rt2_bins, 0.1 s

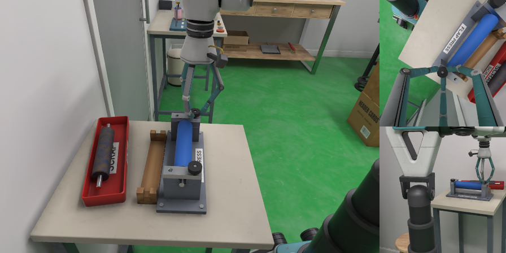R 466 -235 111, 0 0 -100, 100 -7 0, 22, tips 0 -18 198, 14 9 199, -14 10 199. Camera 569 295 468, -14 -79 -60, -99 14 3

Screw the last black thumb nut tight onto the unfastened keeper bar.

0 128 128 128 128 128 86 214 128 128 128 128 127 128 127 127 128
